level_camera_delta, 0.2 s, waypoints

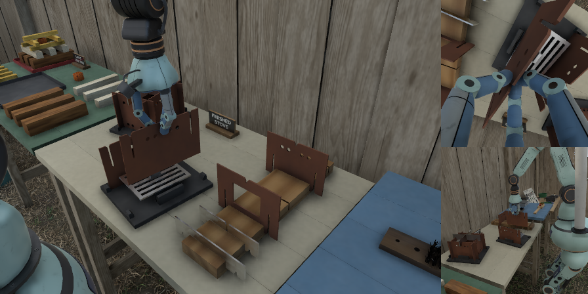R -134 346 623, 3 100 -3, -64 4 77, 0, tips 0 -11 146, 5 3 146, -5 3 145. Base. Camera 543, -2 54 84, 100 3 0

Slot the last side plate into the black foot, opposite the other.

R496531498500500500503t500513492i483490488m517490488
